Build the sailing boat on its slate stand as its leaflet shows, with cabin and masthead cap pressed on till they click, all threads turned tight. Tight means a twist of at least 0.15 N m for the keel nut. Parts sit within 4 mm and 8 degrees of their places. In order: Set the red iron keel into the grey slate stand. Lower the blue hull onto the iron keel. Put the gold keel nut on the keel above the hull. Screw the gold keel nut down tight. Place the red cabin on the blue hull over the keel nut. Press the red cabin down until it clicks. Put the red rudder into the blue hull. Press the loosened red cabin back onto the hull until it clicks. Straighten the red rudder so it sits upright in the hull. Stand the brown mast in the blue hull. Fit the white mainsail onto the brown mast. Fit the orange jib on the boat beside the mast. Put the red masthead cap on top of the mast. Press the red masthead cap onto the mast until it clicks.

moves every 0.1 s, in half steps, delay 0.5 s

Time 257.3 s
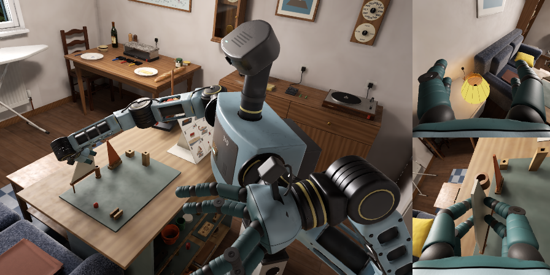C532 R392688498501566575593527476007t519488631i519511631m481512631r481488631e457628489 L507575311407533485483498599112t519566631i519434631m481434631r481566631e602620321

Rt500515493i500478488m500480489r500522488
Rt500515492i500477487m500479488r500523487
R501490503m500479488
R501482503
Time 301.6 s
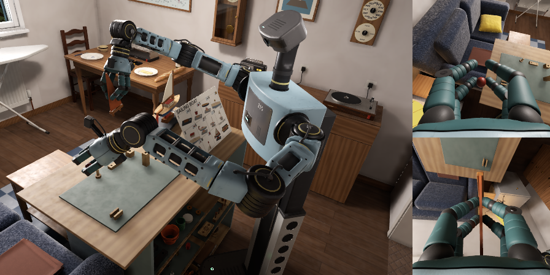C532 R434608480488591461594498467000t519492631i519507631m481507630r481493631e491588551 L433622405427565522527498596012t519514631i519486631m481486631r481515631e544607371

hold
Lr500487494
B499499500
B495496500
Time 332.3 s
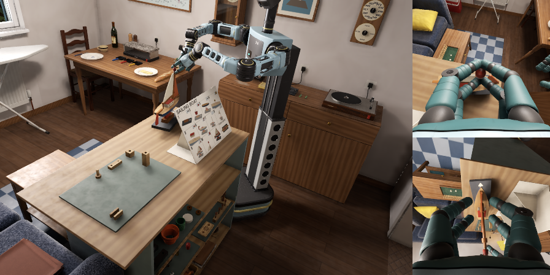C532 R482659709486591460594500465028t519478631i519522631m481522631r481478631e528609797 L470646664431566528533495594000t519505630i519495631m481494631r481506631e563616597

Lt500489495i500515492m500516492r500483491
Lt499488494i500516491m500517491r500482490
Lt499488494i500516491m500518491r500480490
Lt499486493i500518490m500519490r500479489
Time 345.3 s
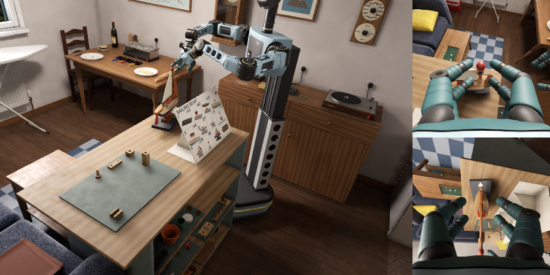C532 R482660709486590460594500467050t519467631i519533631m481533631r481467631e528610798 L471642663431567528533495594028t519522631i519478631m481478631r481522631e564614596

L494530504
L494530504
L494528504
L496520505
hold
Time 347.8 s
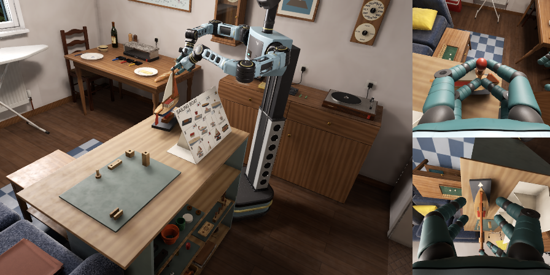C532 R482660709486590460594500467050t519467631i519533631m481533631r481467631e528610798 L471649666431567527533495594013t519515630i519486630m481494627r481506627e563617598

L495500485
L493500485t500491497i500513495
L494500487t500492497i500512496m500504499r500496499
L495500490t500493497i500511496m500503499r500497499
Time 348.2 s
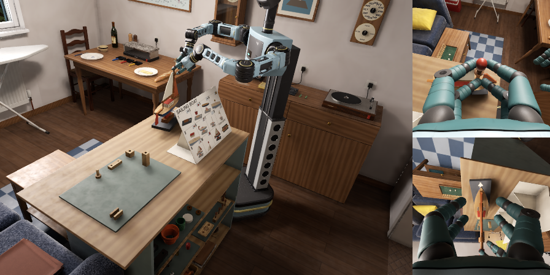C532 R482660709486590460594500467050t519467631i519533631m481533631r481467631e528610798 L471649668431567527533496594013t519515630i519486630m481494627r481506627e562618598

Li500510496m500502499r500498499
L499500497t500495499i500507498m500501500r500499500
Lt500498500i500503499
Lt500501500i500499500m500499500r500501500
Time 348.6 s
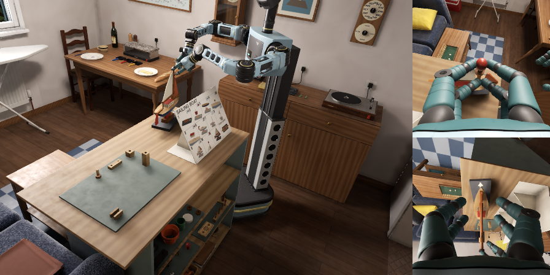C532 R482660709486590460594500467050t519467631i519533631m481533631r481467631e528610798 L470649666431567527533495594013t519515631i519486630m481494628r481506628e563617597

Lt500503500i500497500m500497500r500503500
Lt500505500i500495500m500495500r500505500
Lt500506500i500494500m500490502r500510502
Lt500503500i500496500m500490502r500510502
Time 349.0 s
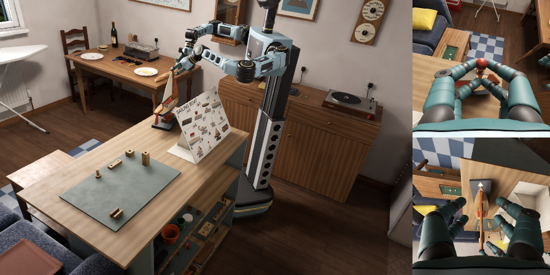C532 R482660709486590460594500467050t519467631i519533631m481533631r481467631e528610798 L470649664431567528533495594014t519515631i519485631m481493628r481507628e563617597

Lm500491502r500508502
L501498503t500502500i500498500m500493501r500507501
L504486501
L506472500
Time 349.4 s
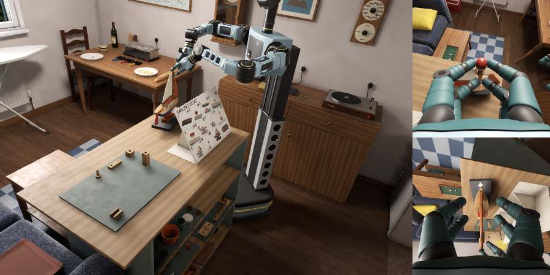C532 R482660709486590460594500467050t519467631i519533631m481533631r481467631e528610798 L470649664431567528533495594022t519519631i519481631m481490629r481511629e563617597

L509460499m500498500e503476493
L509460499
L506472500
L504484501
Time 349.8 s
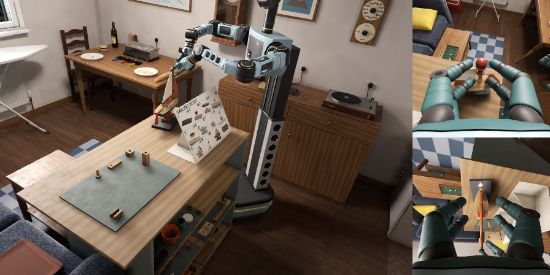C532 R482660709486590460594500467050t519467631i519533631m481533631r481467631e528610798 L470649664431567528533495594028t519522631i519478631m481479631r481520631e563617597

hold
hold
hold
L515492495t500506500i500494500m500494500r500507500
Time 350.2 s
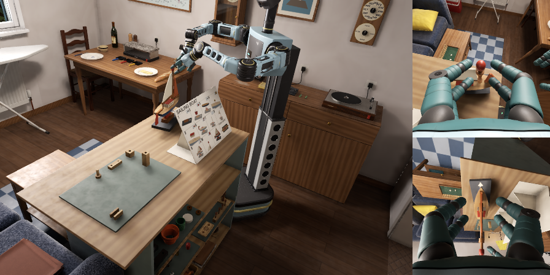C532 R482660709486590460594500467050t519467631i519533631m481533631r481467631e528610798 L471643663431566527533495594030t519523631i519477631m481477631r481522631e564614596

L531482486t500516500i500484500m500484500r500517500
L556468472
L574458462
L585452455
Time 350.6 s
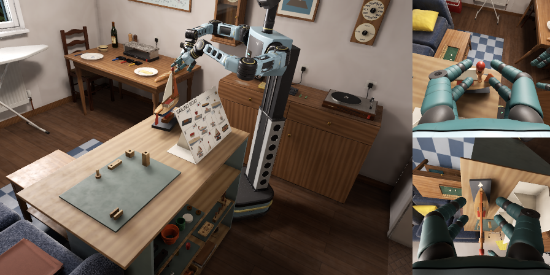C532 R482660709486590460594500467050t519467631i519533631m481533631r481467631e528610798 L472642663431567528533495594030t519523631i519477631m481477631r481522631e564613596

L587452456
L574458464
L555470474
L532482484
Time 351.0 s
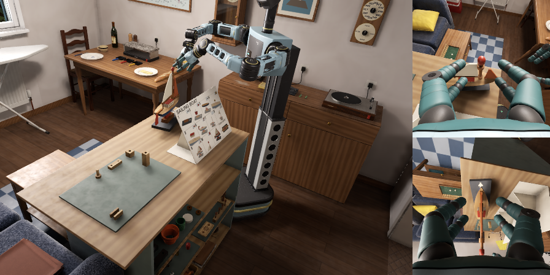C532 R482660709486590460594500467050t519467631i519533631m481533631r481467631e528610798 L479638660430566528533495594059t519538631i519463631m481463631r481537631e569612590

hold
L504498500
hold
hold
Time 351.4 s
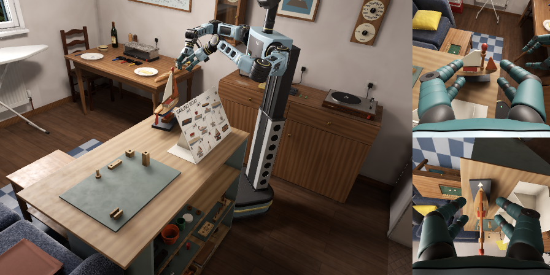C532 R482660709486590460594500467050t519467631i519533631m481533631r481467631e528610798 L492630653430566528533495594062t519539631i519461631m481461631r481539631e580609582

hold
hold
hold
hold
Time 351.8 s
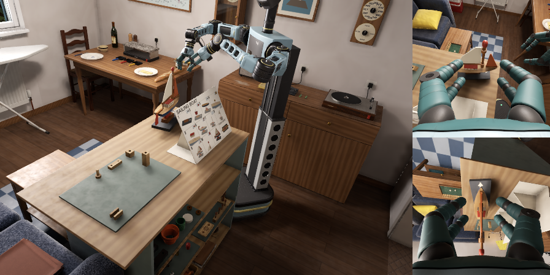C532 R482660709486590460594500467050t519467631i519533631m481533631r481467631e528610798 L493629652431566528533495594062t519539631i519461631m481461631r481539631e581609581

hold
hold
hold
hold
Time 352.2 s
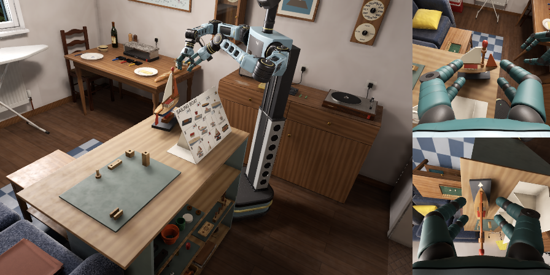C532 R482660709486590460594500467050t519467631i519533631m481533631r481467631e528610798 L493629652431567528533495594062t519539631i519461631m481461631r481539631e581609581

hold
hold
hold
hold
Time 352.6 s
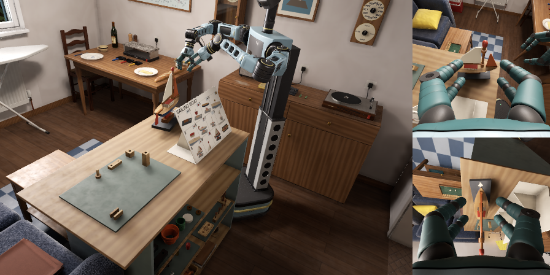C532 R482660709486590460594500467050t519467631i519533631m481533631r481467631e528610798 L493629652431567528533495594062t519539631i519461631m481461631r481539631e581609581

done
